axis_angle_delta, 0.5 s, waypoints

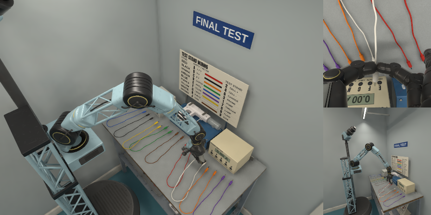R 609 -425 116, 8 -2 -100, 18 98 0, 0, tips 0 -13 158, 30 104 172, 0 8 160, -30 104 172. Camera -34 -910 1326, 45 56 -69, 76 -65 -4

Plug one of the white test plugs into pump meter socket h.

position: -6.0 -5.7 12.3; rotation: -0.13 -0.55 -0.83 6.9; thumb: 0.0 0.7 -0.4; index: 0.0 -0.3 0.2; middle: 0.0 -1.2 -0.7; ring: 0.0 -0.3 0.2
